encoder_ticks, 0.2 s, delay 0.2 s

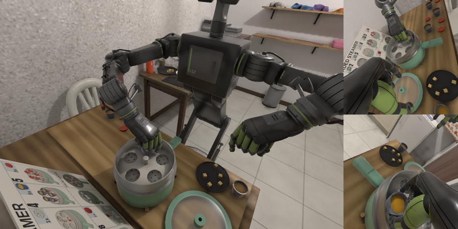R joints 80 18 -81 73 108 -70 -54, 495 29 951, 1 0 -100, -24 97 0, 37, tips 15 11 124, 15 82 126, 6 43 74, -10 40 66, -21 39 59. L joints 93 82 -78 110 114 -71 -32, 408 313 1068, 1 -1 -100, -50 86 -1, 39, tips 15 -10 124, 15 -84 125, 6 -43 74, -10 -40 66, -21 -39 59. Torso joints 425. Base. Camera 772 302 1378, -67 -45 -59, -60 80 8
2962,2249,1128,2879,3282,1257,1429,37,15,11,124,15,82,126,6,43,74,-10,40,66,-21,39,59,3103,2976,1165,3297,3350,1237,1685,39,15,-10,124,15,-84,125,6,-43,74,-10,-40,66,-21,-39,59,425,0,0,2048

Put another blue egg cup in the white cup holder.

3008,2316,1131,2974,3302,1253,1503,36,15,11,124,15,83,126,7,43,73,-10,40,66,-21,39,60,3103,2976,1165,3299,3349,1238,1686,39,15,-10,124,15,-84,125,6,-43,74,-10,-41,66,-21,-39,59,426,0,0,2048
